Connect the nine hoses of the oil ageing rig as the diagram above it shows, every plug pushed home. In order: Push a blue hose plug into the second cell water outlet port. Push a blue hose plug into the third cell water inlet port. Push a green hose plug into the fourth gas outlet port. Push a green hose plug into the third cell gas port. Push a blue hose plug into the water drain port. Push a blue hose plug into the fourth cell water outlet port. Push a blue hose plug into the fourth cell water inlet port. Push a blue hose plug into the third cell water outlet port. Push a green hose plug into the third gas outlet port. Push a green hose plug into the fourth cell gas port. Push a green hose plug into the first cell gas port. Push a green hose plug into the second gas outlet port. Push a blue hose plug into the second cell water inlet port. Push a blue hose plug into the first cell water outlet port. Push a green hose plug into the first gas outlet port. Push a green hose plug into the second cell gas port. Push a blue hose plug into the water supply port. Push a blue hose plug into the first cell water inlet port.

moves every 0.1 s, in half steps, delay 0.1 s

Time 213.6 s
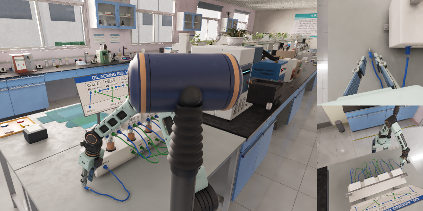C520 R421667447473595515546500589030e507548413

R495536502
R497526501
R500516500
R502508501
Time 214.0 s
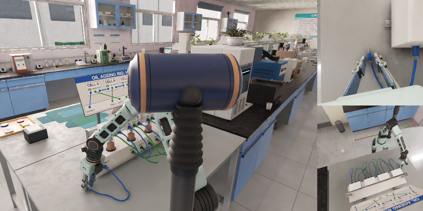C520 R420675448472595514547501588029e503551417

R500504500
hold
R500504500500500500471
hold
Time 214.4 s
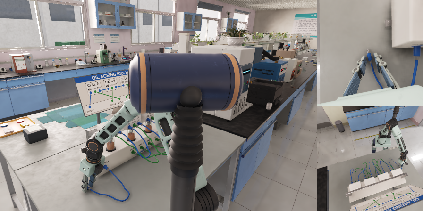C520 R421675448472595514547501588029e503551417

hold
hold
hold
hold
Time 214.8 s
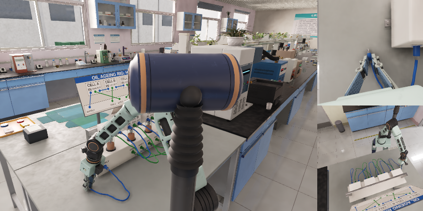C520 R421675448472595514547500588013e503552417

hold
hold
R503478499
R506450500
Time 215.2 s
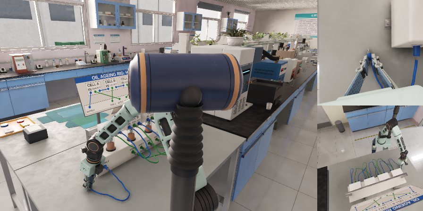C520 R421675448472595514547501588012e503552417

R514422509500506500500
R521406520500510500500
R532404535500514500500
R542410551500516500500
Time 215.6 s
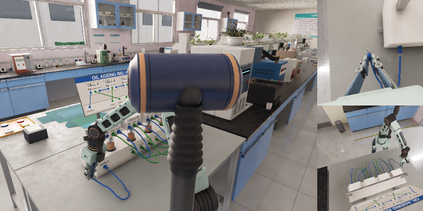C520 R426655452473595517553500585012e514545409

R549422560500514500500
R555430566501516498500
R564436565501516498500
R568436560501516498500
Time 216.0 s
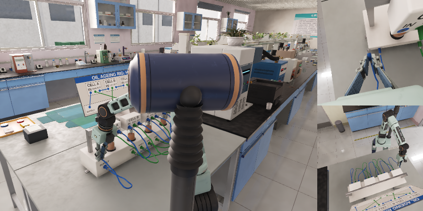C520 R436641464475595519561500579012e520542405

R563438550502514501500
R550444539502510501500
R529456531501506498500
R506472525
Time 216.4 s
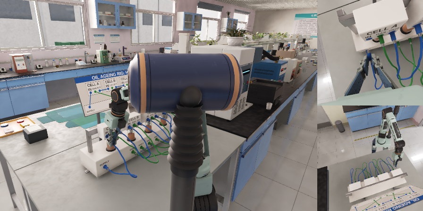C520 R448628474476595522568500573012e525540399

R490488524
R483498517
R488500509
R497500503
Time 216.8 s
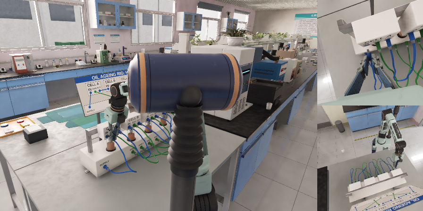C520 R446625478477595522568500573012e524541403

hold
R500500500
hold
R500500500
R498500506
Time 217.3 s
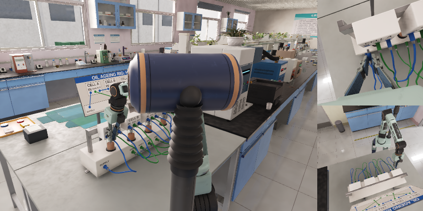C520 R446625478477595522569500573012e524541403

R494500511
R489500513
R487500512
R485502514501500503500
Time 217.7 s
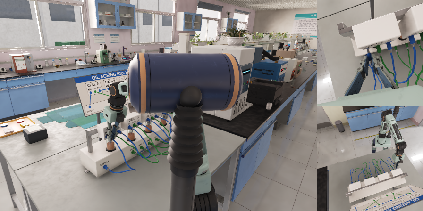C520 R444625480477595522568500573012e523542405

R483500517
R478500522503500503500
R472498526506500506500
R471498528
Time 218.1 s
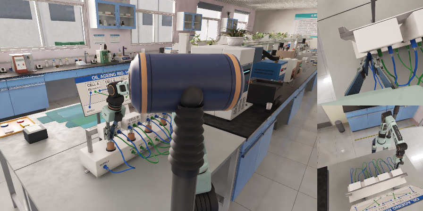C520 R442625482477595522568500573012e521543409

R472498526
hold
R472498524
hold
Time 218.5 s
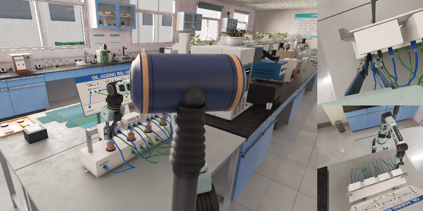C520 R441625483477595521568500573012e520544411

R475498523
R487500512506502506500
R499500502505502504500
R503500499503500503500
hold
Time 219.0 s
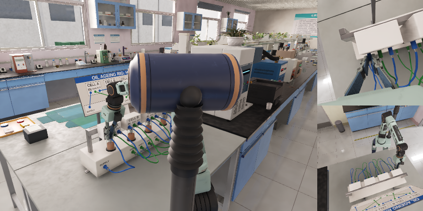C520 R441625483477595522568500573012e521543409

hold
R502500501500502500500
hold
R502500501500500500511
R500500500
hold
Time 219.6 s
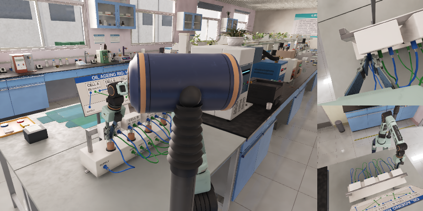C520 R442625483476594522568500573015e522543408

hold
hold
hold
R503480497
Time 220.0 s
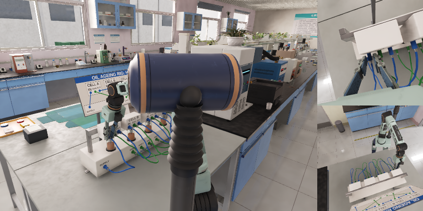C520 R442625483476594522568500573023e522543408

R507460492
R517438483
R528426476
R538422465
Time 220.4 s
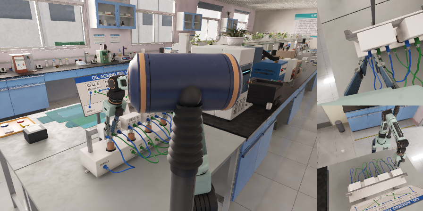C520 R445613480476594523568500573023e524540402

R544426458
R547434457
R546446459
R535462468
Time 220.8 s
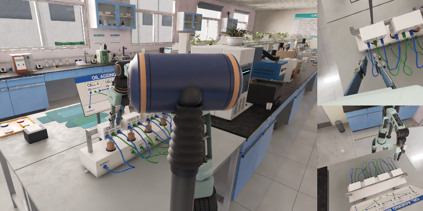C520 R454600472475594523568500573023e528538391

R522476478
R512490491
hold
hold
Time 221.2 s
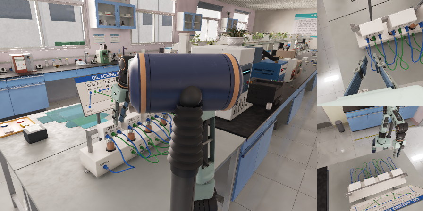C520 R458595468476594523568500573024e530537383

hold
hold
hold
hold
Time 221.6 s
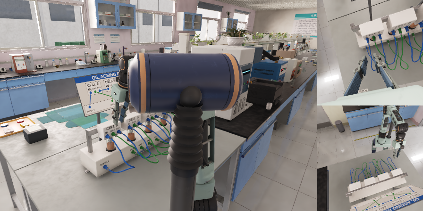C520 R458595468476594522568500573023e530537384

hold
hold
hold
hold
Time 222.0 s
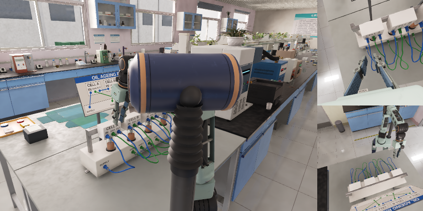C520 R458595468476594522568500573023e530537384

done
